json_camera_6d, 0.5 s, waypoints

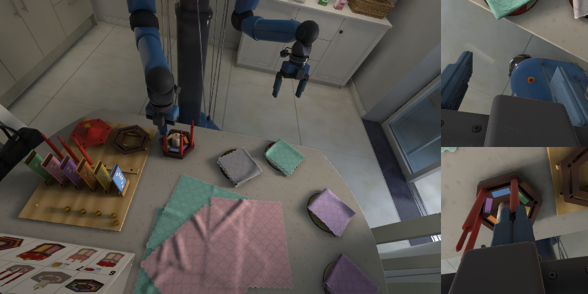R -204 -58 759, -16 57 81, -97 -26 -1, 5. L 271 -217 854, -10 76 64, -98 4 -21, 94. Base. Camera 768, 15 -57 -81
{"right": {"position": [-0.204, -0.058, 0.759], "rotation": [-0.201, 0.781, -0.592, -0.967, -0.255, -0.009], "gripper": 0.005}, "left": {"position": [0.271, -0.217, 0.854], "rotation": [0.190, 0.644, -0.741, -0.976, 0.043, -0.213], "gripper": 0.094}, "base": [0.000, 0.000, 0.000]}

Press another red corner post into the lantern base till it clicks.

{"right": {"position": [-0.204, -0.059, 0.758], "rotation": [-0.202, 0.786, -0.584, -0.967, -0.255, -0.009], "gripper": 0.017}, "left": {"position": [0.271, -0.215, 0.853], "rotation": [0.190, 0.645, -0.740, -0.976, 0.044, -0.213], "gripper": 0.094}, "base": [0.000, 0.000, 0.000]}
